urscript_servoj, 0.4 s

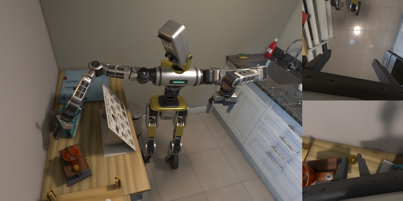R joints 51 101 -69 84 -113 47 55, 356 -722 142, 35 -51 -79, -82 -57 0, 25. L joints 131 45 -101 108 -57 99 -117, 365 172 344, 0 0 -100, 0 100 0, 110. Torso joints 479. Base. Camera 1078 -326 1047, -74 13 -66, 9 99 8
servoj([0.8859, 1.7693, -1.1956, 1.4746, -1.9684, 0.8170, 0.9607]) # right
rq_move(198) # right
servoj([2.2904, 0.7796, -1.7638, 1.8875, -0.9915, 1.7197, -2.0390]) # left
rq_move(0) # left
set_torso([0.479])
set_base([0.000, 0.000, 0.0000])

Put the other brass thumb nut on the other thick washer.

servoj([0.8967, 1.8264, -1.2211, 1.4794, -1.6993, 0.6672, 0.5103]) # right
rq_move(205) # right
set_base([0.000, 0.000, 0.0002])
